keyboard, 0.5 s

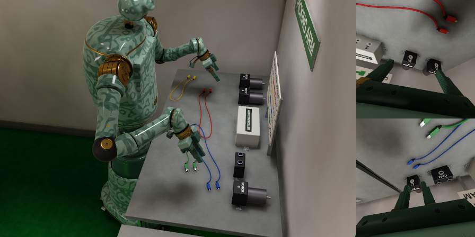R 82 969 978, 52 83 -19, 32 2 95, 29. L 208 960 1630, 57 82 -3, 4 1 100, 110. Base. Camera 1932, -1 62 79, 100 1 0

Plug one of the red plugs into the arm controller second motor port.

L> a1 f8 w5 k1 q4 j2 x16
